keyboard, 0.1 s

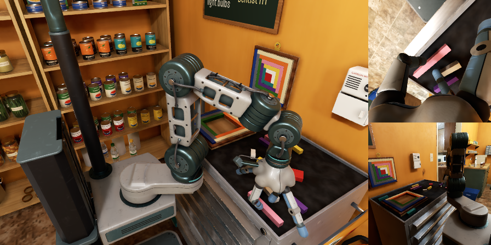R 231 567 447, -1 100 0, 88 0 47, 28, tips 0 -23 157, 124 0 138, 0 24 158, -124 0 138. Base. Camera 1567, -1 54 84, 100 2 0

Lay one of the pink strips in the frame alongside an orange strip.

> f3 x2 thumb 0 2 0 middle 0 -2 0
